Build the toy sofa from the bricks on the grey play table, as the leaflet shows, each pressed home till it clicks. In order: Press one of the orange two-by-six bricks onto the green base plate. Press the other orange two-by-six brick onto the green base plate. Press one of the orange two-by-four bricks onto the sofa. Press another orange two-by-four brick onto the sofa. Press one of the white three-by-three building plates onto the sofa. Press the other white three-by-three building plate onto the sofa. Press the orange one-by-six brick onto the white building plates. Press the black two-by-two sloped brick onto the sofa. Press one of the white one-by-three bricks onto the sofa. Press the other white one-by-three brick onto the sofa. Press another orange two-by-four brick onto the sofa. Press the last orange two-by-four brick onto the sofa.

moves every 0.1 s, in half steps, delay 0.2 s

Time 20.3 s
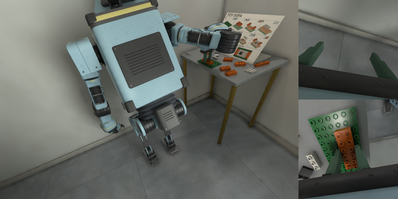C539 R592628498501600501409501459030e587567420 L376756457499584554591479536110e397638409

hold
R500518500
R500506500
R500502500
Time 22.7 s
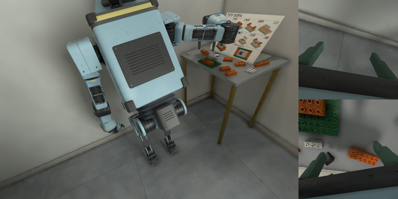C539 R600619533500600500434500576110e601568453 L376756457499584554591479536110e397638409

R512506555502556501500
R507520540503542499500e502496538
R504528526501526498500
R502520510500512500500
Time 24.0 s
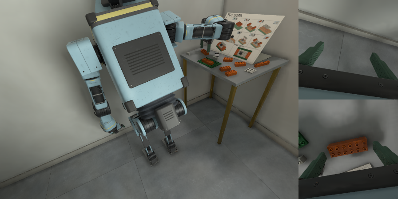C539 R603627548501600501482499598110e603568469 L376756457499584554591479536110e397638409

hold
hold
hold
R500500500500500500460
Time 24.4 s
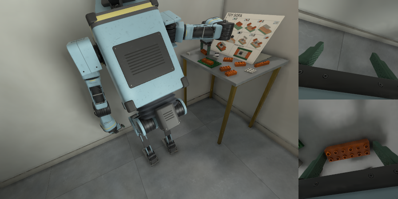C539 R603631548501600501482499598110e603569469 L376756457499584554591479536110e397638409

R500500500500500500460
R500500500500500500460
R500500500500500500460
R500500500500500500490
R500500500500500500490
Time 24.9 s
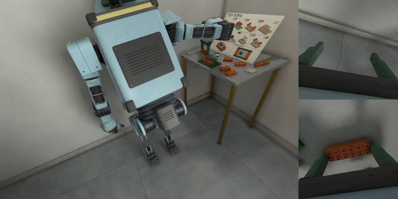C539 R603631548501600501482499598094e603569469 L376756457499584554591479536110e397638409

R500488500500500500490
R500466500
R499454482500498500500
R497454451500494500500
R496464420500488500500e495496424
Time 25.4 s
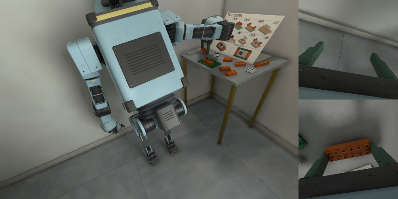C539 R603625546501600502481499598094e603569468 L376756457499584554591479536110e397638409

R493476397497484501500
R491486386497484501500
R492488384499484502500
R492490388499484502500
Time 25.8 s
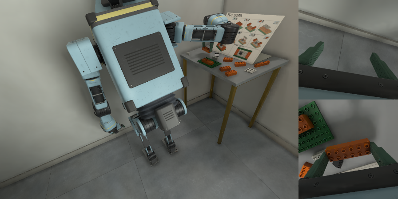C539 R602619526501600501471499596094e600569448 L376756457499584554591479536110e397638409

R491494397499484502500
R493504419499488502500
R496520448498492499500
R497524475498496499500
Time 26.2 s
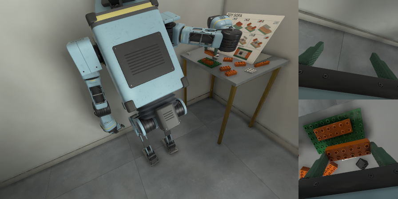C539 R600617504500600502461498592094e591569426 L376756457499584554591479536110e397638409

R499514491
hold
hold
R506512500
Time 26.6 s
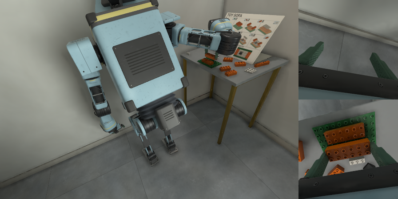C539 R600620501501600501459499591094e589570424 L376756457499584554591479536110e397638409

R508524501
R506528502
R500528500
R496522498
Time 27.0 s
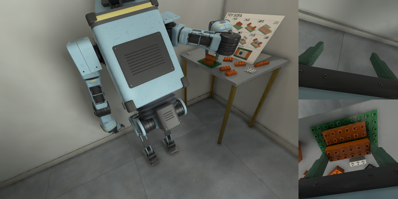C539 R601624501501600501459499591094e589571424 L376756457499584554591479536110e397638409

R496516498
R498508499
hold
R500504500
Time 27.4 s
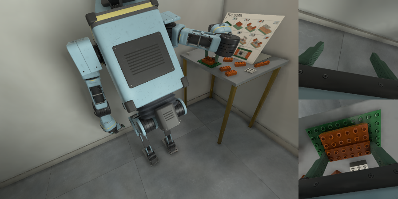C539 R601628501501600501459499591094e588573424 L376756457499584554591479536110e397638409

hold
hold
R498502499
hold
R498500499
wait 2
R500500500500498500500
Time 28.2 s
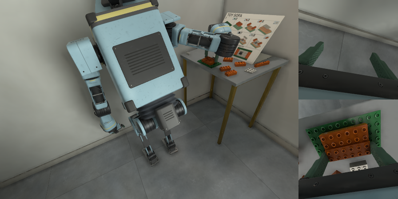C539 R600628501501600501459499591094e588573423 L376756457499584554591479536110e397638409

hold
hold
R500506500
R500512500
R500518500
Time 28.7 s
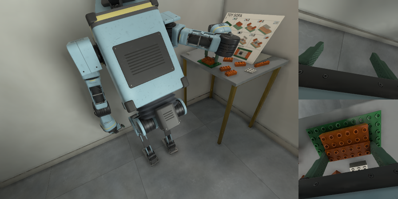C539 R600628501501600501459499591094e588573423 L376756457499584554591479536110e397638409

R500524500
R500530500
R500536500
hold
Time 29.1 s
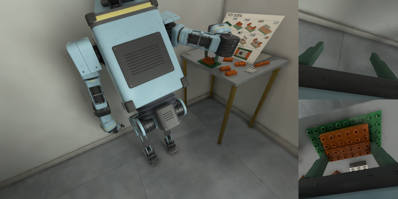C539 R600628501501600502459499591094e588573423 L376756457499584554591479536110e397638409

R500530500
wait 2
R500518500
R500506500
R500502500
R500500500499500502510
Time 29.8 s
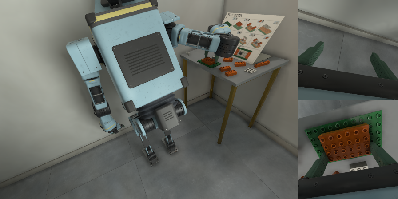C539 R600629501501600501459499591094e588573423 L376756457499584554591479536110e397638409

hold
hold
hold
R500496500
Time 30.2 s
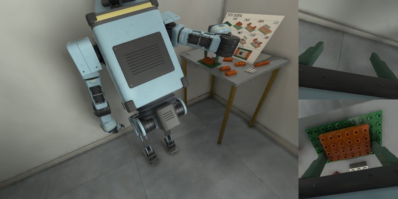C539 R600629501501600501459499591104e588573423 L376756457499584554591479536110e397638409

R500476500
R505458498500498500500
R532458492500482500500
R564472488500464500474
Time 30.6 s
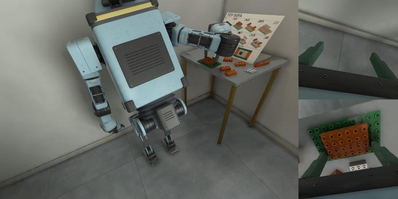C539 R601624501501600501458499591104e588571423 L376756457499584554591479536110e397638409

R585484483499452502500
R594492483499446502500
R590498481500446500500
R580502486503452499500
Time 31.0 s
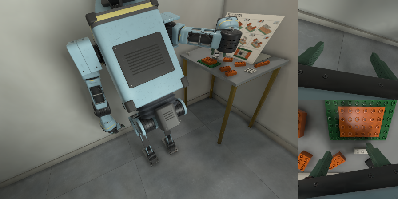C539 R615620498500600501435499576078e589567424 L376756457499584554591479536110e397638409

R557516489501468498500
R533530494501482498500
R513524499500492500500
hold
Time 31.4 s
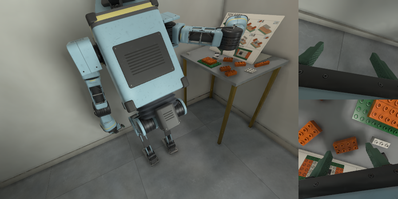C539 R630623495500600501415499552078e592566427 L376756457499584554591479536110e397638409

hold
hold
R501514498499500497500
R501526498498500495500
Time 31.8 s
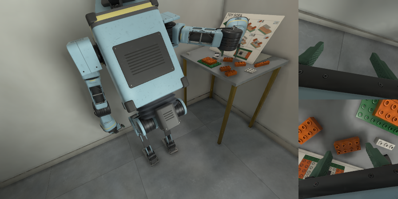C539 R631624495500600501414499551078e592567428 L376756457499584554591479536110e397638409

R500530500
R500528500
R500518500
hold
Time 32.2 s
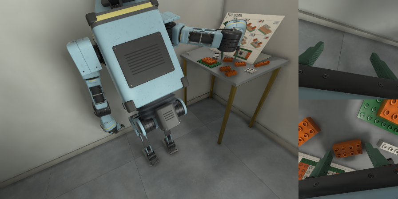C539 R631629495502600500414502551078e591569428 L376756457499584554591479536110e397638409

hold
R500498500500500500460
R500500500500500500460
R500500500500500500460
R500500500500500500490
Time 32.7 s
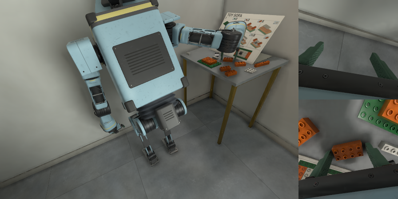C539 R631630495502600500414502551071e591569428 L376756457499584554591479536110e397638409

R500496500500500500490
R500478500500500500490
R496458498500496500500
R480454492500478500500
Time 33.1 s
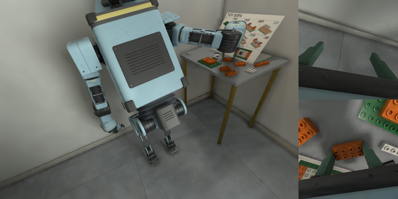C539 R631629495502600500414502551062e592568428 L376756457499584554591479536110e397638409

R459460483502460501500
R446472479502446501500
R436484476499436502500
R434488477499434502500
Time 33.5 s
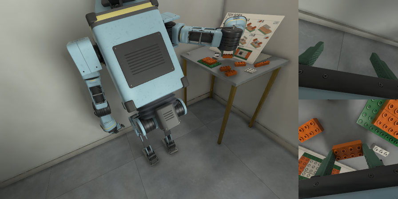C539 R625620493502600501405502533062e588564421 L376756457499584554591479536110e397638409

R434490477499436502500
R438492478499440502500e471502466
R446496479499446502500e472526473
R460510486499460502500e478530480
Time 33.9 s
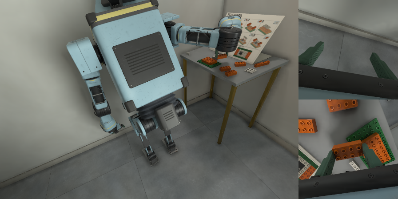C539 R611618488501600501401502484062e582563413 L376756457499584554591479536110e397638409

R475522492499474502500
R488516497
R496506498
R500500500500500500500
